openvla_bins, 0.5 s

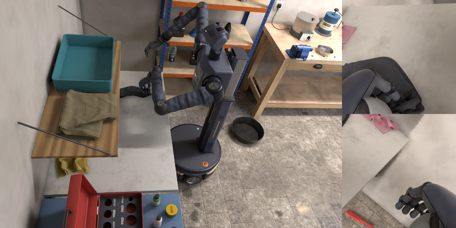R -156 -474 2197, -22 67 71, -96 0 -30, 55, tips 15 12 124, 21 82 125, 4 82 125, -13 82 122, -27 84 109. L -178 -175 1993, 6 74 67, 91 24 -34, 3, tips 14 -37 125, 21 -55 126, 4 -55 126, -13 -48 122, -28 -49 109. Base. Camera 2204, 13 -67 -73

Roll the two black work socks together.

128 128 128 128 128 128 146 128 128 128 128 128 128 128 128 128 128 128 128 128 128 128 109 120 131 108 159 96 0 128 128 128 128 128 128 128 128 128 128 128 128 128 128 128 128 128 128
